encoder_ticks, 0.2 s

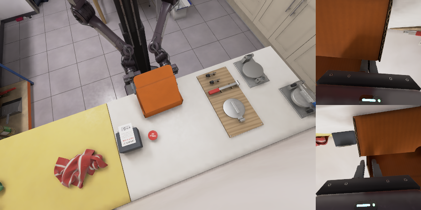R joints -19 4 -37 66 48 35 24, 398 -113 108, 100 -2 -2, 2 100 2, 20. L joints -10 4 -45 59 56 29 32, 435 109 109, 100 3 -1, -3 100 -2, 3. Torso joints 945. Base. Camera 797 -91 847, -35 8 -93, 34 94 -5
1832,2091,1626,2794,2595,2451,2325,20,1931,2098,1540,2717,2683,2381,2407,3,945,0,0,2048

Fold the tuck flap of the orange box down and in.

1799,2147,1608,2859,2590,2429,2312,20,1933,2101,1538,2718,2675,2374,2408,2,945,0,0,2048
